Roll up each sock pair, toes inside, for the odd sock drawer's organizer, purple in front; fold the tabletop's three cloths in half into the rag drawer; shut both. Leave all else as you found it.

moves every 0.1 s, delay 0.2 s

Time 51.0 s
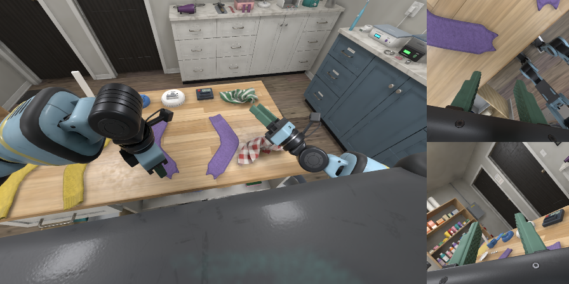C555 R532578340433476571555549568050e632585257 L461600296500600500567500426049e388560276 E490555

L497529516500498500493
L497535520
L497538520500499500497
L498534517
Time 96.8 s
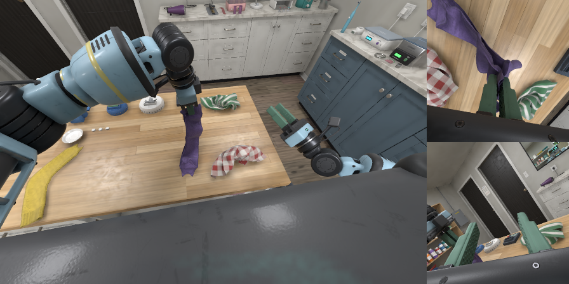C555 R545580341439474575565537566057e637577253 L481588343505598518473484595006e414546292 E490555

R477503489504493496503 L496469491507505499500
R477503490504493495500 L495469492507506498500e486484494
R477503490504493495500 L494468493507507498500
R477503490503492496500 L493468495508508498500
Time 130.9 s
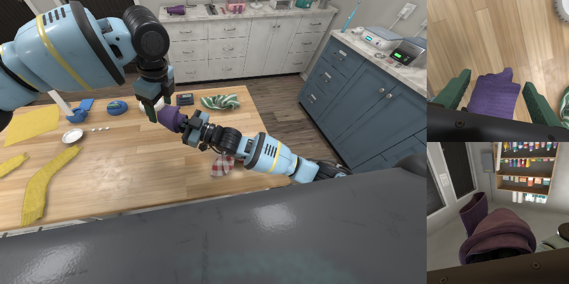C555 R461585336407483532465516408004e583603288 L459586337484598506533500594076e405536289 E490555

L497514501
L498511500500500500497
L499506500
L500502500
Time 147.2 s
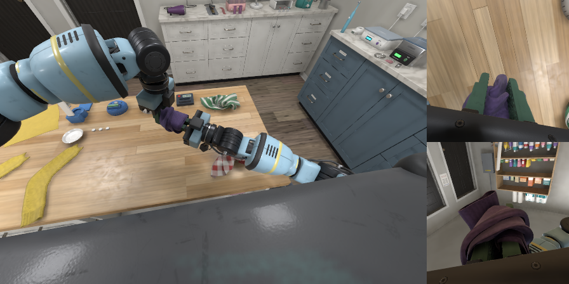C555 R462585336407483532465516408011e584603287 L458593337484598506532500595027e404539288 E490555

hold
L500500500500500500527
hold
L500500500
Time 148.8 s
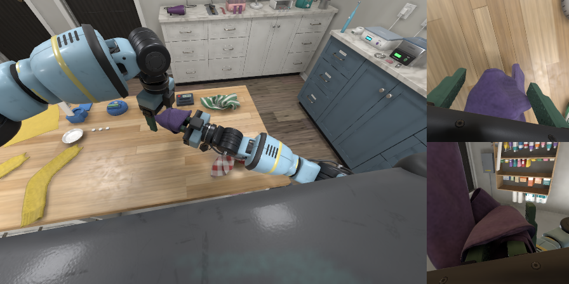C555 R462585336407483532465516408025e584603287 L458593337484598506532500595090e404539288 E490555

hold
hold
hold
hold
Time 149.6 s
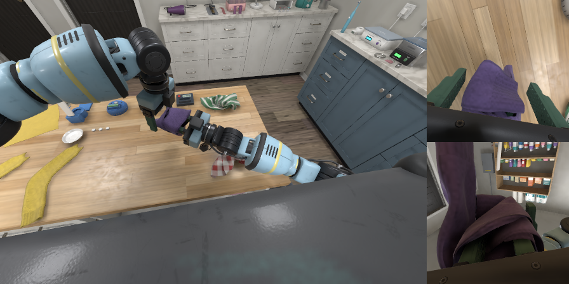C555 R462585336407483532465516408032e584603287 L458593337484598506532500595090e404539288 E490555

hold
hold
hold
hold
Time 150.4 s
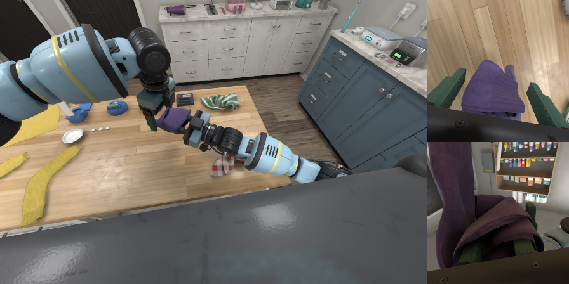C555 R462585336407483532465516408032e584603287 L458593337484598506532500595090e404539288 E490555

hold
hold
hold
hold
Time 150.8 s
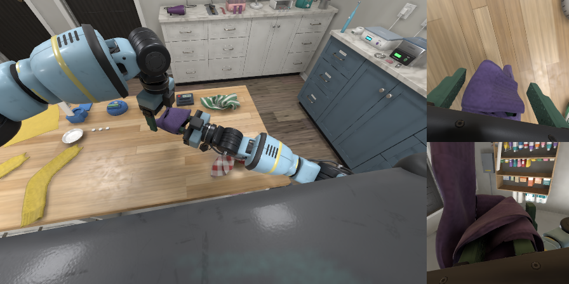C555 R462585336407483532465516408032e584603287 L458593337484598506532500595090e404539288 E490555

hold
hold
hold
hold
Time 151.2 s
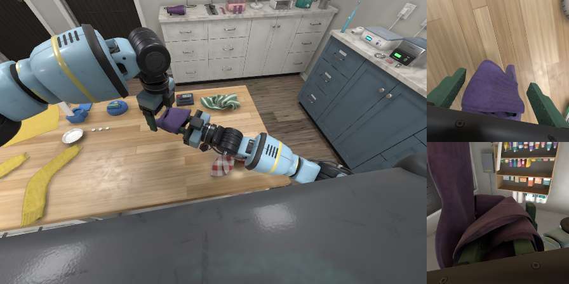C555 R462585336407483532465516408032e584603287 L458593337484598506532500595090e404539288 E490555

L499496500
L499492500
L498485500
L497480500
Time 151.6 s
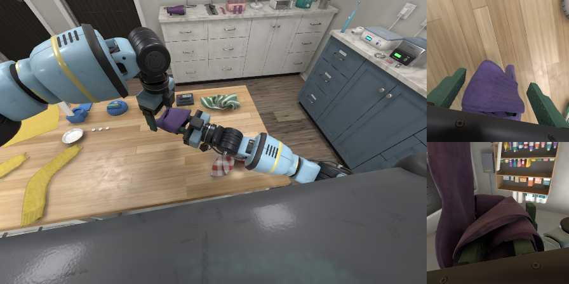C555 R462585336407483532465516408032e584603287 L458592337484598506532500595090e404539288 E490555

L497477501499500498500e497486497
L497478501498500495500
R500500500495499502500 L497482502497500492500
R500501500489498504500 L497487502496500488500
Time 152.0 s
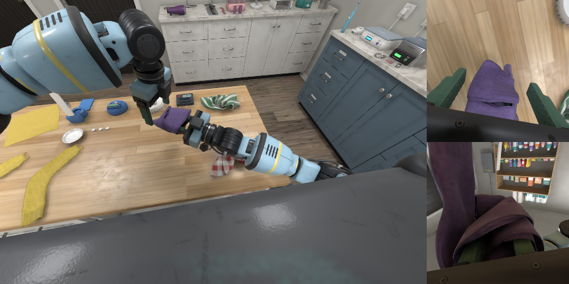C555 R462585336407483532465516408032e584603288 L457584338485599505532500595090e403535288 E490555

R500500500484497506500 L498488503495501485500
R500500500479496508500 L498490503495500484500
R500500500474496509500 L499491502495500485500
R500500500471495510500 L498491502495500486500
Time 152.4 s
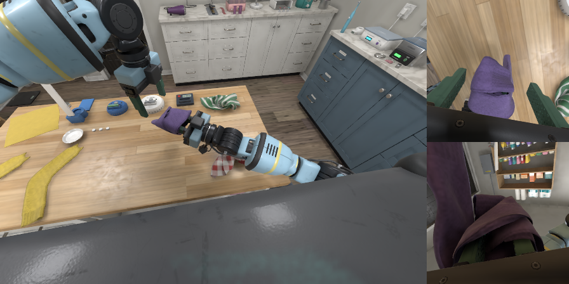C555 R462585336407482532468496405032e584603288 L455577339505600498533500594090e399536285 E490555

R500500500471495510500 L499493501496500489500
R500500500471495510500 L499496501498500493500
R500500500471495511500 L500498501499500497500
R500500500471495511500
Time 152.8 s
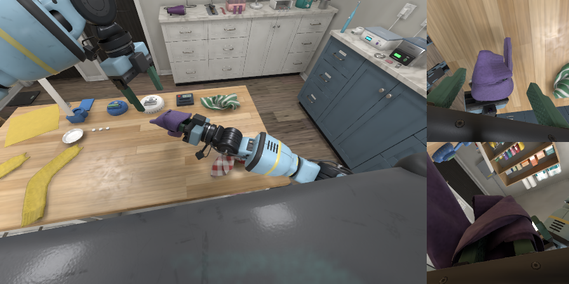C555 R462586336407483533479452415032e584604287 L455574340523597492533500595090e396538284 E490555

R500500500470494511500
R500500500470494511500
R500500500471495510500
R500500500471495510500
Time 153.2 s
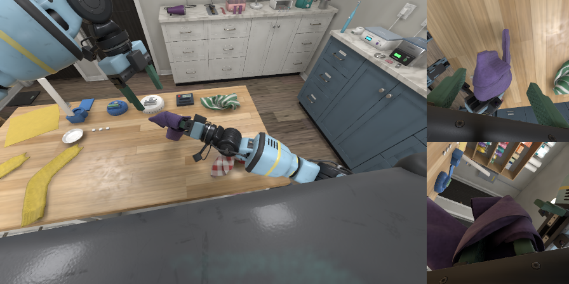C555 R462586336407482532494421440032e584603288 L455573340525597492532500595090e396538284 E490555

R500499500471495511500
R500500500471495510500
R500500500471495510500
R500500500471495511500
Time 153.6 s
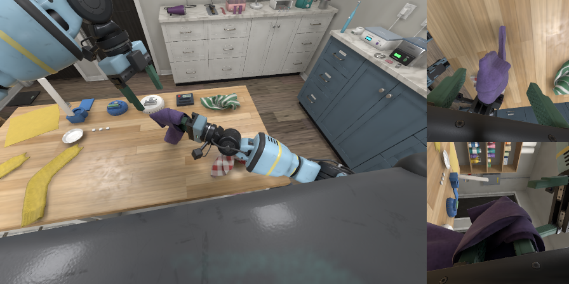C555 R462585336407482532511403480032e584603288 L455573340524597492532500595090e396538284 E490555

R500500500471495511500
R500500500470495510500e496508493
R500500500470494511500e488520480
R500501500469494511500e483523474
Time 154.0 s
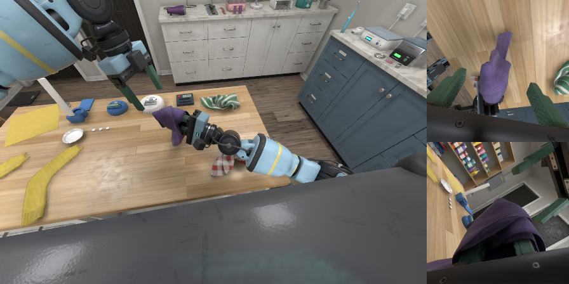C555 R462586336407483532528409530032e583604287 L455573340524597492532500595090e396538284 E490555

R500499499468494512500e486517480
R500500499470495511500
R500501500471495511500
R500500501473496510500e496504495
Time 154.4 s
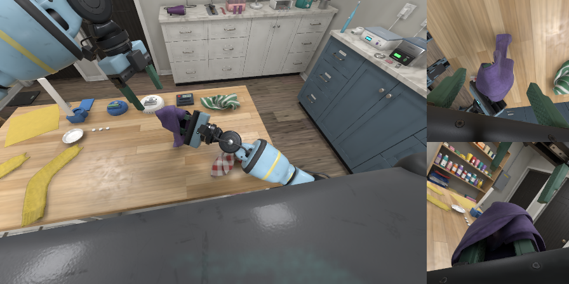C555 R462585336407483532535437569032e578611279 L455573340524597492532500595090e396538284 E490555

R500500501483498506500
R500500499494499502500
hold
R500500500
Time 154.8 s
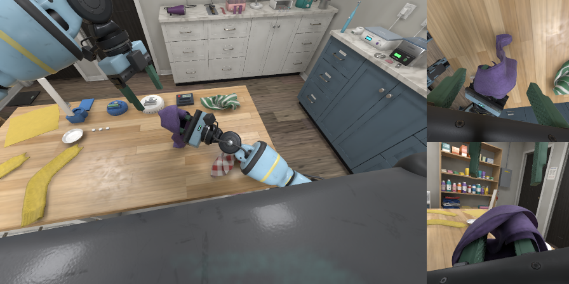C555 R462585336407482533537466586032e577612278 L455573340524597492532500595090e396538284 E490555

R500500500498500500500
R500500500488498504500
R500500500477496508500
R499500500474495510500
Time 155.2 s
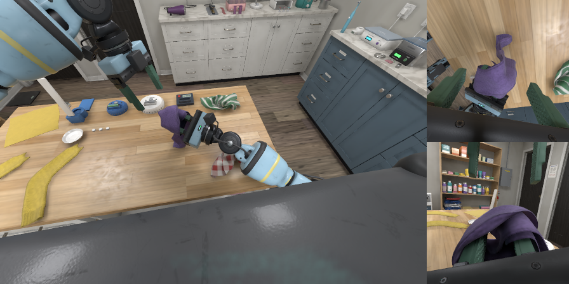C555 R462585336407483533536470588032e577612277 L455573340524597492532500595090e396538284 E490555

R500499500476496509500
R500500500481497507500
R500500500486497505500
hold
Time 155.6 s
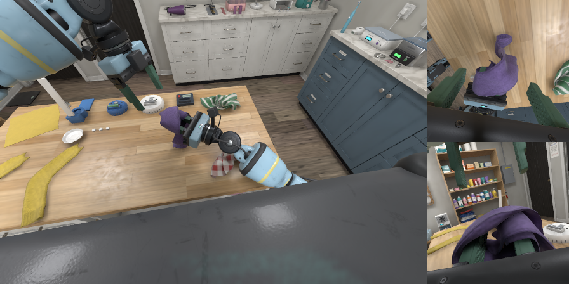C555 R462585336407483532532505595032e575614276 L455573340524597492532500595090e396538284 E490555

R500500500498500501500
hold
hold
hold
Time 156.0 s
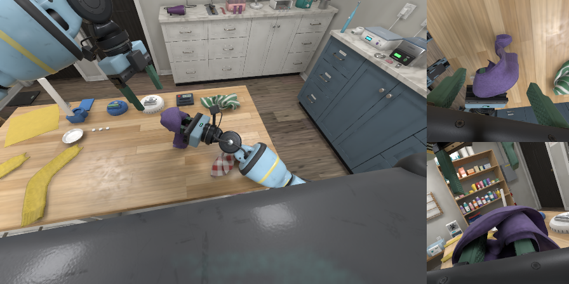C555 R462585336407482532529518594032e575614275 L455573340524597492532500595090e396538284 E490555

hold
hold
R500500500500500499490
R500500500500500499490
R500500500500500500490
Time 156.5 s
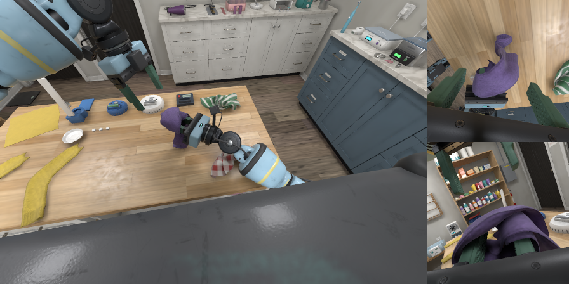C555 R462585336407482532529518594032e575614275 L455573340524597492532500595090e396538284 E490555

hold
R500500500500500500506
hold
R500500500500500500490
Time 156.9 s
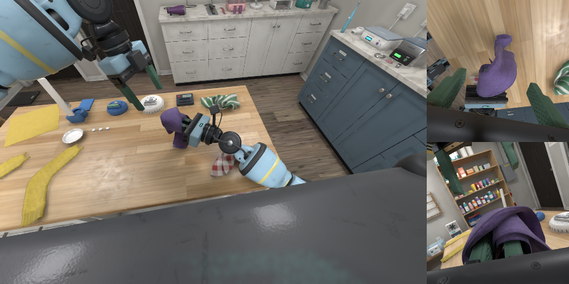C555 R462586336407483532529518594015e575614275 L455573340524597492532500595090e396538284 E490555

R500500500500500500490
R500500500500500500490
hold
R500500500500500500493
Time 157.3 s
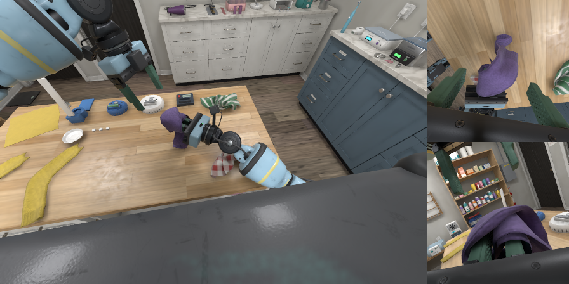C555 R462585336407483532529518594014e575614275 L455573340524597492532500595090e396538284 E490555

hold
R500500500500500500504
hold
R500500500500500500495
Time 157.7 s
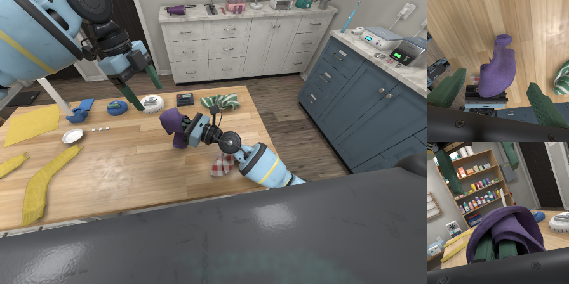C555 R462585336407483532529518594007e575614275 L455573340524597492532500595090e396538284 E490555

hold
hold
hold
hold
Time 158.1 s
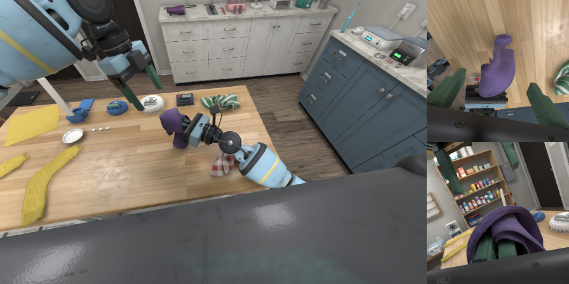C555 R462585336407483532529518594004e575614275 L455573340524597492532500595090e396538284 E490555

hold
hold
hold
hold
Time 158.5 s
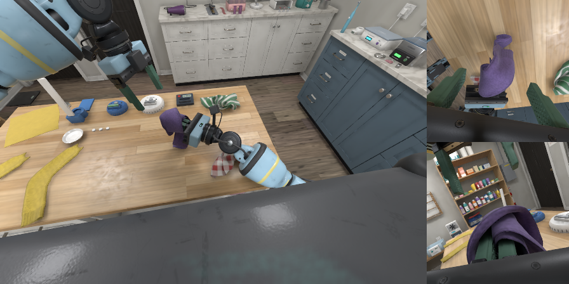C555 R462585336407483532529518594004e575614275 L455573340524597492532500595090e396538284 E490555

hold
hold
hold
hold
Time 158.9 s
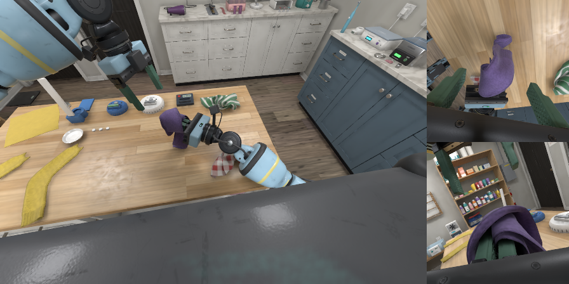C555 R462585336407483532529518594004e575614275 L455573340524597492532500595090e396538284 E490555

hold
hold
hold
L494501497499500498496
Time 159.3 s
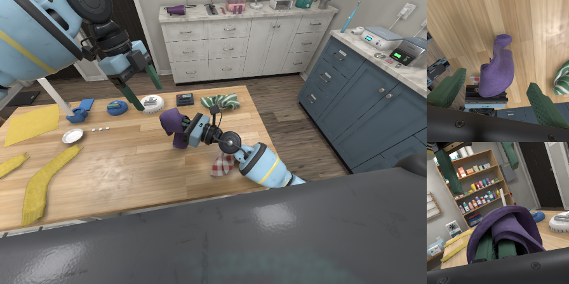C555 R462585336407483532529518594004e575614275 L455573340524597492532500595090e396538284 E490555

L488502494499500496500
L478504489498500493496
L470506485496500490500e471511479
R500498500498500500500 L465507483496500488496e469512475
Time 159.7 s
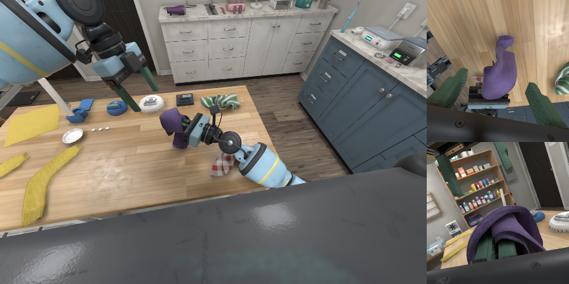C555 R462586336407483532529518594004e575614275 L451574338528595491533500595082e393539282 E490555

R500496500494500501500e499500500 L464506481496501487500e470514473
R499493500489500501500e493503496 L465505482496501488496e475512474
R500492500485500501500 L468506483496500489500
R501490501483500501500 L475504488497500492496
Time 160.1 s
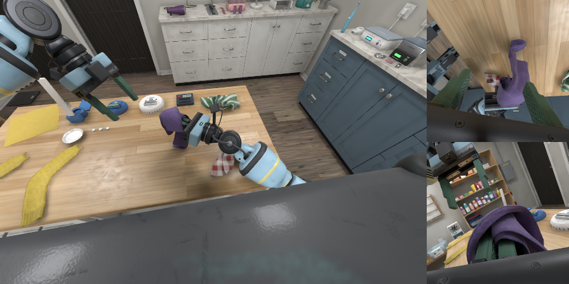C555 R462584335407485533529527592004e574614274 L434577329546587484533500594074e378546269 E490555

R500491501482500501500 L484503492497500495500
R501490502481500501500 L493501496498500497496
R501490501481501500500
R500490501481501500500 L500500500500500500496
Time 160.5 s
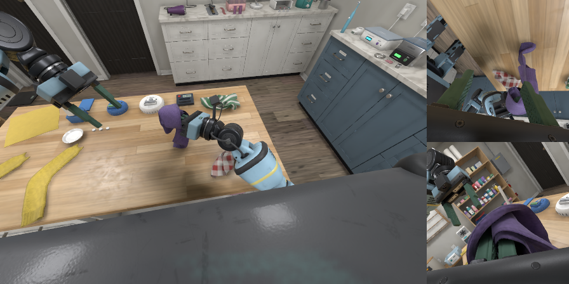C555 R463580336407492536528547584004e567617270 L427578326554582481532500595066e374548264 E490555

R500490500481500501500
R501490500482500501500 L500500500500500500496
R501489500482500501500
R500489500482500501500 L500500500500500500496
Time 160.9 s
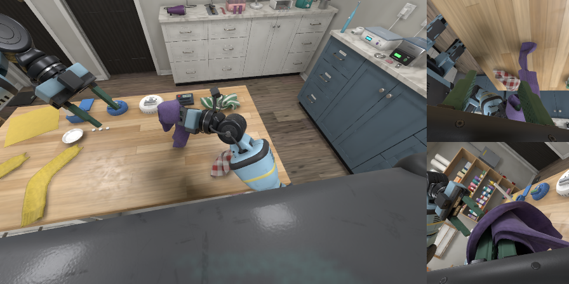C555 R463575336407503537528571565004e556618267 L427578325555582481533500595058e374549264 E490555

R500489500481500501500
R500490500481500500500 L500500500500500500496
R500490499482500500500
R500490499482502501500 L500500500500500500496
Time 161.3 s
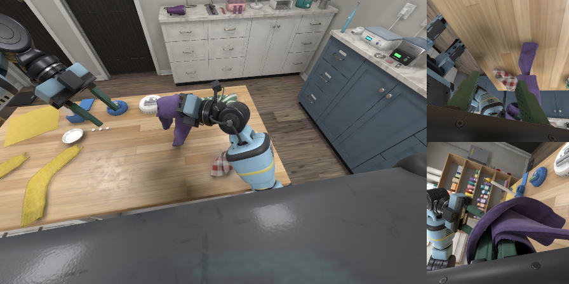C555 R463571336407512535527586543004e548616270 L427578325555582481533500595050e374549264 E490555

R501490500482503500500
R502490501483504499500 L500500500500500500496
R502491500483506499500e493491510
R502492500483507499500e500491514
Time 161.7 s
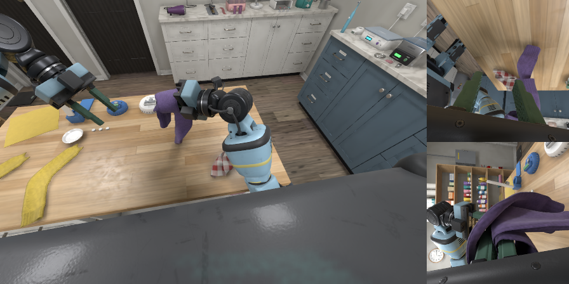C555 R464567336408520534528594520004e543613272 L427578325555582481533500595042e374549264 E490555

R503492501483507499500e502490517
R503493501483506499500e502490519
R502491500483506499500e502488519
R502491500483507499500e501487519
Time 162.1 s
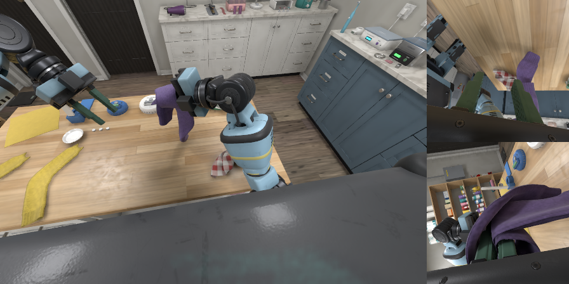C555 R465563336412531536530595490004e542608280 L427578326555582481533500595042e374549264 E490555

R502491500483507499500e496487515
R503493500482507499500e495487515
R503491499483506499500e499485517
R503491500483506499500e502484518
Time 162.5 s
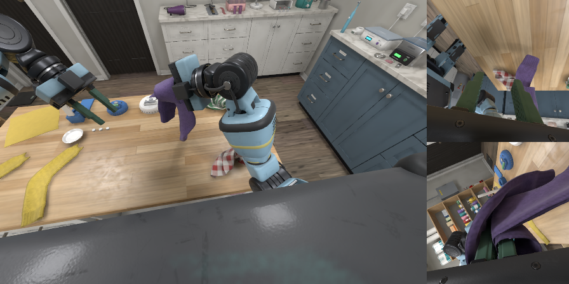C555 R466560336416542535528588463004e541602287 L427578325555582481533500595042e374549264 E490555

R502491500483507499500e502482518
R502492499483507499500e503483517
R503492499483507499500e503483517
R503492499483507499500e503483515
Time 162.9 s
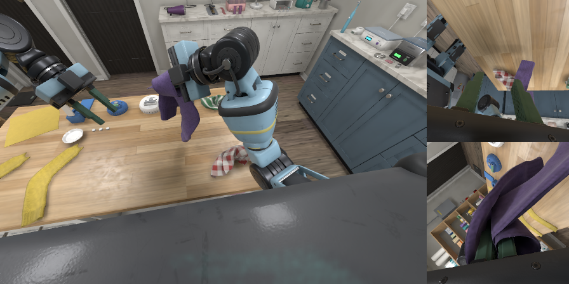C555 R467556336420552531524575439004e542595295 L427578326555582481533500595042e374549264 E490555

R502493499484508500500e503484514
R502495499485510500500e504486512
R503497500485511499500e505488511
R503496500486511499500e505487510
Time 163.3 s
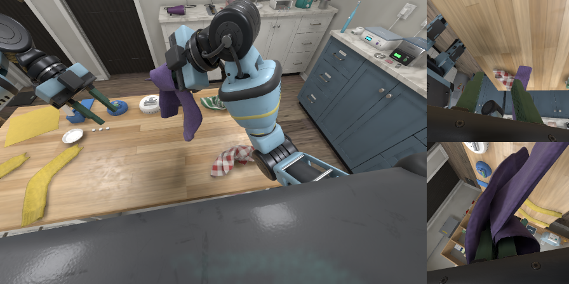C555 R468554335424559528516558420004e543588301 L427578325555582481533500595042e374549264 E490555

R503497500487512500500e504488508
R503498499486512500500
R503498499486512499500
R502497499486512499500
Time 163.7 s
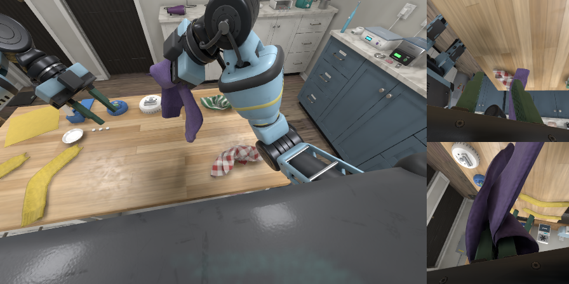C555 R469552335429565527501539408004e544583304 L427578326555582481533500595042e374549264 E490555

R502497499486512500500
R503498499486512499500e496491504
R503497499487512499500
R502498500488510500500e486496497
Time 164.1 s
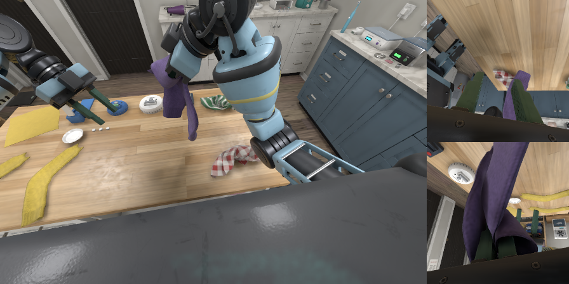C555 R470551335435572525484519403004e540580305 L427578325555582481533500595042e374549264 E490555

R500499499493506500500
R500500500498502500500
hold
hold
